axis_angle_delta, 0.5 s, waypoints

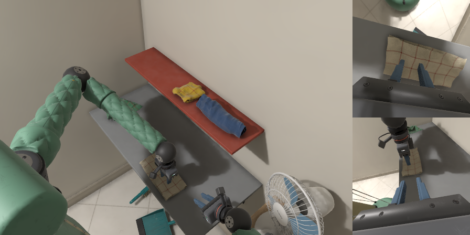R 582 36 156, -6 84 -53, 100 7 0, 28. L 554 250 50, -1 3 -100, -6 100 3, 36. Base. Camera 208 -331 1164, 39 57 -72, 82 -57 0

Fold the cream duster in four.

right position: 0.0 -0.1 0.0
left position: 1.1 -6.1 -1.6; rotation: -0.78 -0.60 -0.16 0.1
base: 0.0 0.0 0.0
